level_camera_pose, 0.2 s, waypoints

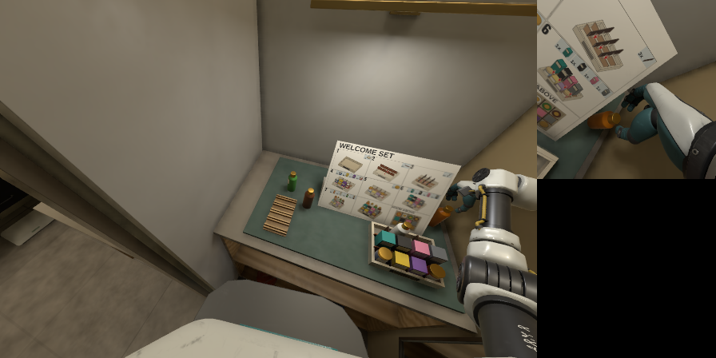R 691 562 370, 17 98 -4, 22 1 98, 38, tips 15 20 124, 24 74 126, 6 73 125, -10 40 66, -21 39 60. Base. Camera 718, 0 75 66, 100 0 0
R673640343517598496522501598038t500500500i500500500m500500500r500500500l500500500 B500500500

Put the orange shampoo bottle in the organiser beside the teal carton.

R673641342518598496522500598038
